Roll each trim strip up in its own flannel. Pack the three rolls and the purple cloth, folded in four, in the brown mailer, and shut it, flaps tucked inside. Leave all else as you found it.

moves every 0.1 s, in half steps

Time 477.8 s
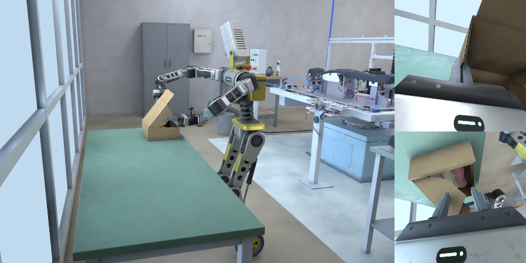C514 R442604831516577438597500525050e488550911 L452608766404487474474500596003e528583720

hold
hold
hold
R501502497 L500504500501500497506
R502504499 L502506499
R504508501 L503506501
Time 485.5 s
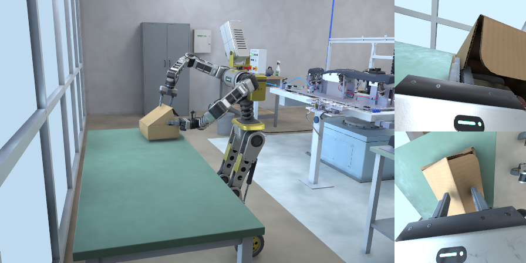C514 R447600812477597494594523525050e484526880 L454614765405488472472501596006e529586721

hold
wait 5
R499500498498502501512 L502496506501504502490
R504494499
R508488497499500503500e506484500
R511482501
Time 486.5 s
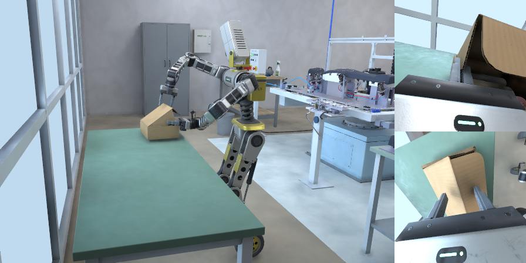C514 R448598812477597494594524525063e485525880 L454614765405488472472502596003e529586721

R511478501
R510478503500502500500
R507476502
R506474500499500498500 L501498502
R506474498501500497500
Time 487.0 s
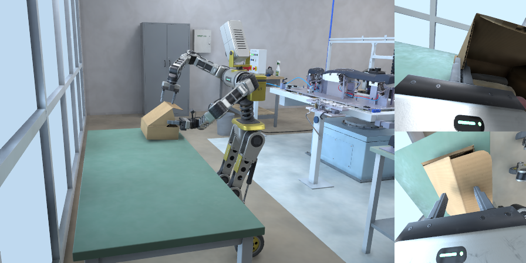C514 R451592812478597494594523525062e486521882 L454614766404488474474501596003e529586721

R504472499
R502472495
R502472493499500498500
R503476490
R504480488501500497500
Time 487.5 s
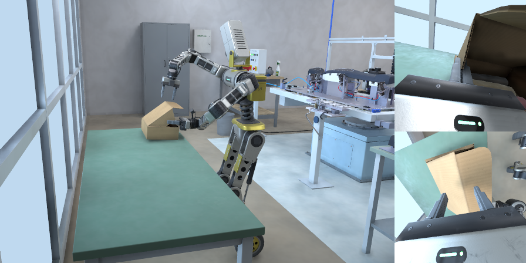C514 R451585811479598494594522524062e488519881 L454614766404488474474501597003e529586721

R506486485
R504490482
R505492477
R508494474
R507498477
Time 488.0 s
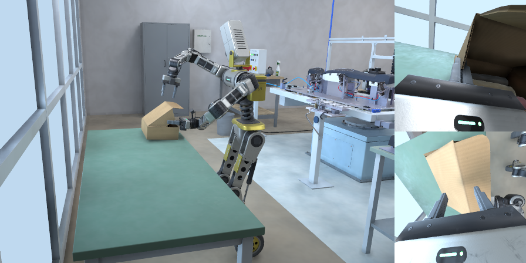C514 R453582805480598495595521525062e488518875 L454614766404488474474501597003e529586721

R504498482
R503500490
R501500497
hold
hold
R501502496 L500500500503500501500
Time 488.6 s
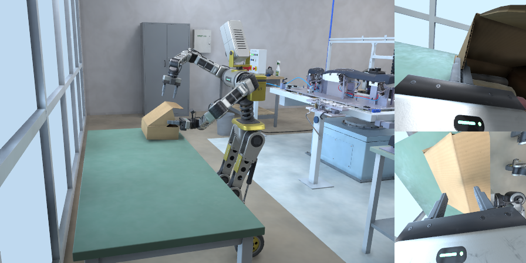C514 R453582803480598495595521525062e488518873 L454614766404488474474501597003e529586721

R504508492 L498500501502500499500
R506514487 L497500499
R507516485 L496502499502502499500
R507518485 L496502499501500497500
R507518485 L496502499501500497500
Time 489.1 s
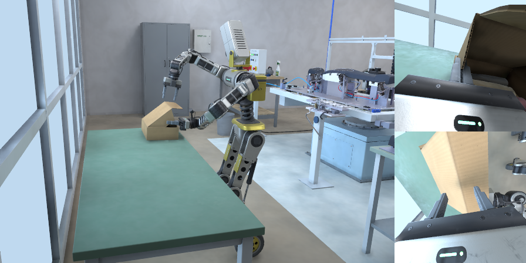C514 R455585800480598495595521525062e487519870 L454614766404491474474500597003e529586721

R507518485 L496500499501500497500
R507518483498498501500 L496500499501500497500
R506514487 L497500499e496494499
R506510492 L497500499
R502506495 L498500501501500502500
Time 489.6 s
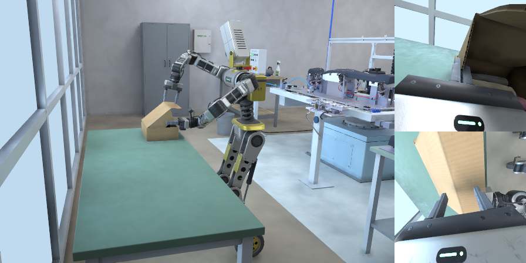C514 R457589796480598494594521525062e487521868 L453615766404494474474500597003e528585720

Re502494495 L500500500
hold
hold
hold
R500502500
R500506500
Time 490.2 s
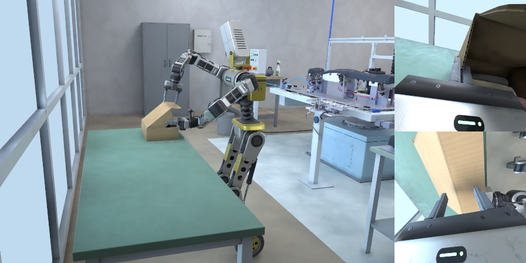C514 R457590796480598494594521525062e487520867 L453615766404494474474500597003e528585720

R500510500
R500512500502500499500
R500512500
R500510500
R500510500
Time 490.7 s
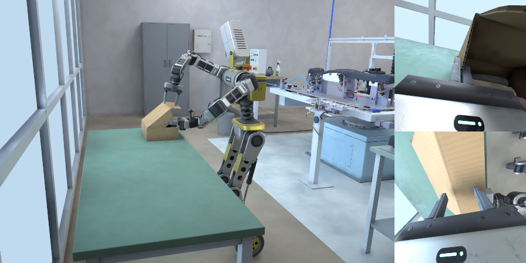C514 R457593796480598495594521525062e486522866 L453615766404494474474500597003e528585720

R500512500 L500498500
R500514500
R500512500
R500512500
R498512501
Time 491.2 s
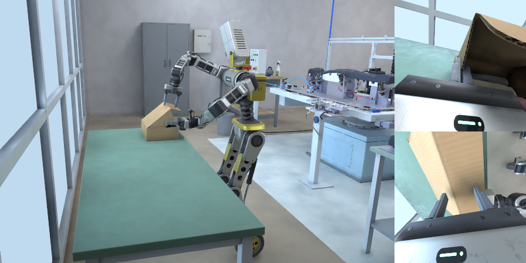C514 R456595796480598495594521525062e486523866 L453615766404494474474500597003e528585720

R496514501
R496514499
R494514500499500504500
R493512498498500507500
R493512498499500509500
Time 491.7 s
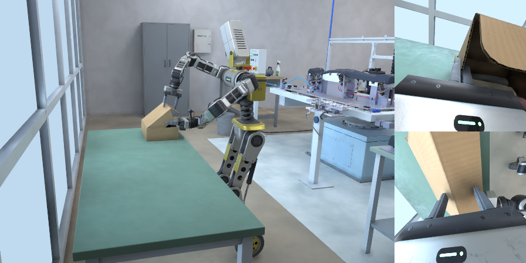C514 R455598795478597494594523525062e485524866 L453615766404494474474500597003e528585720

R493512498499500509500
R491512499498500507500
R490510497498500507500
R489510498
R489510498
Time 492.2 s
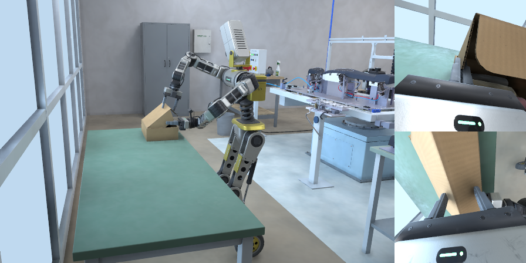C514 R453600795473596493593528525063e485525865 L453615766404494474474500597003e528585720

R489512498
R489512498500500500500
R489510498501500497500
R489508499502502493500
R491508499503502490500
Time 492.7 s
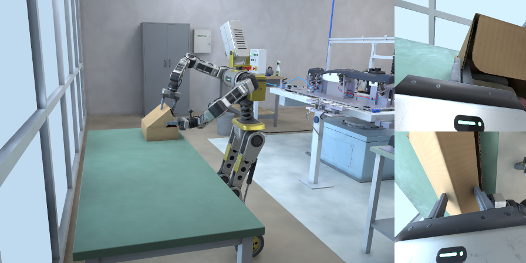C514 R451602794476597494594525525064e485527864 L452615766404494474474500596003e528585720

R491510499503500490500
R491512499502500489500
R491510499503500490500
R493510498502500493497
R496508499502500495500
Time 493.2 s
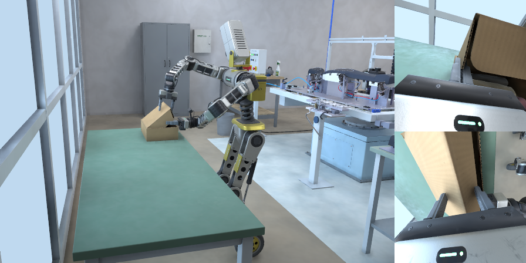C514 R449604794484599496595517526065e484531861 L452615766404494474474500596003e528585720

R498506501501500496500
hold
hold
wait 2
L500498500501500502514
L500498500501500502512
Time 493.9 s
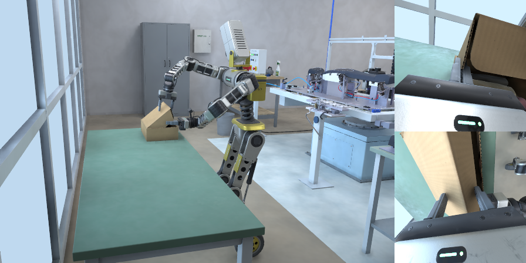C514 R449604794485599496595516526064e484532861 L452615766404494474474500596007e528585721

hold
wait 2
L500502500
hold
hold
L507502502
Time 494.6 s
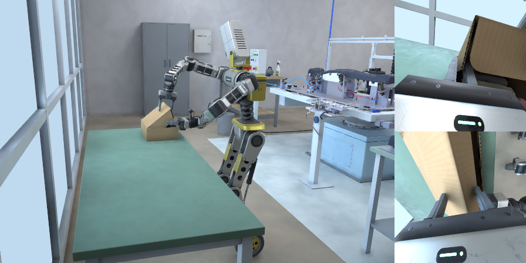C514 R449604794485599496595516526064e484532861 L453615766404493474474500596015e528585721

L514502504
L523504507499500498500
L530504509
L532504508
L532504508e504504499
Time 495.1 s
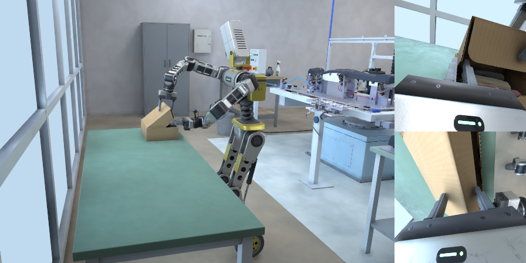C514 R449604794485599496595515526064e484532861 L460616768404494474474500596015e530587720

L533502510
L533500510500500500500
L534504505500502494500
L530502502502504489500
L529496492504506482500
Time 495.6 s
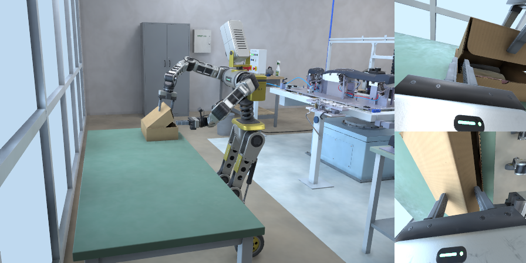C514 R449604794485599496595515526064e484532861 L469616769403501476476501597015e532587718

L531490479506508475500e526462453
L529488473507510472500e532450447
L523488473505510473500
L517490475503510472500
L516490478503512472500
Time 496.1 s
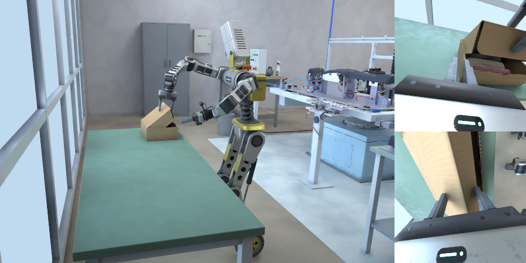C514 R449604794485599496595515526064e484532861 L476613763405527485485501599015e541575705

L516492480501512472500
L516492480501512472500
L514492480501512472500
L514492480501512472500
L513492483501512472500e543452477
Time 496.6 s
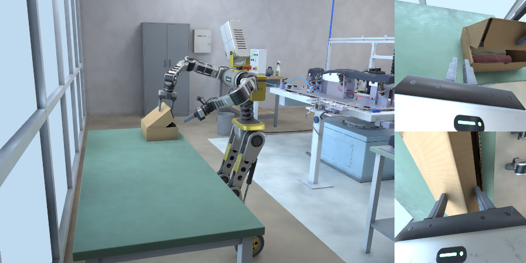C514 R449604794485599496595515526064e484532861 L480610757414551496497503600015e554563697

L513492483503512472500e541456484
L513492483503512472500e542462486
L511492483501512472500e533468491
Re499502498 L508494487500510477500e521474495
L506496492501506485500
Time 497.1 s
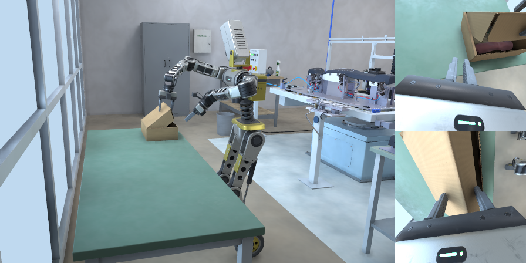C514 R449604794485599496595515526064e483532860 L483608753428569506508500600015e563553694

L502500495501504491500
hold
hold
hold
R500504500
R501506502499500503500
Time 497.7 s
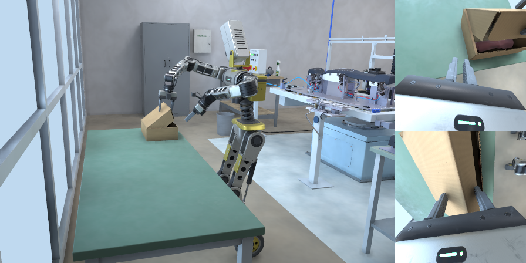C514 R449604794485599496595516526064e484532861 L484608753430571507509500600015e564552693

R503508501499500504500
R503510501500502506500
R503512501498502507500
R503512501498500505500
R503510501498500505500
